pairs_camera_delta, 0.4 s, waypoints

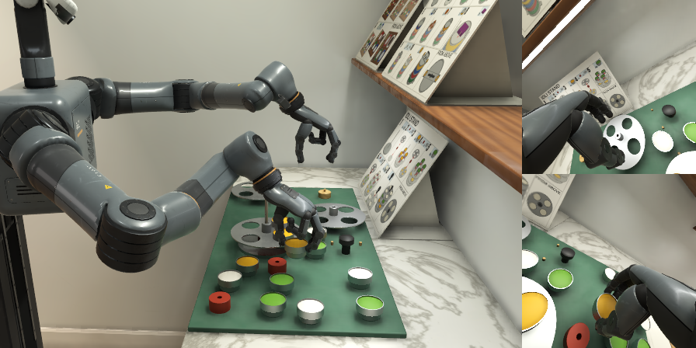R 77 144 1070, 0 95 31, 95 10 -30, 43, tips 16 16 123, 26 75 124, 6 76 124, -13 41 58. L 139 -44 1263, 0 95 31, -99 5 -15, 60, tips 16 -8 124, 27 -84 125, 6 -85 125, -13 -40 67. Base. Camera 561, 0 -95 -31

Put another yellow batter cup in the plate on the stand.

R: position x=-51 y=-27 z=+52 rotation rx=+0.2 ry=+15.6 rz=+5.4 grip=-14 thumb thumb_x=+2 thumb_y=+22 thumb_z=-4 index index_x=-1 index_y=-10 index_z=-2 middle middle_x=+0 middle_y=-11 middle_z=-3 ring ring_x=+0 ring_y=+0 ring_z=+0 | L: position x=+0 y=+0 z=+0 rotation rx=+0.1 ry=+0.2 rz=-0.1 grip=+1 thumb thumb_x=+0 thumb_y=+1 thumb_z=+0 index index_x=+0 index_y=+1 index_z=+0 middle middle_x=+0 middle_y=+0 middle_z=+0 ring ring_x=+0 ring_y=+0 ring_z=+0 | base forward=+0 left=+0 turn_left=+0.0
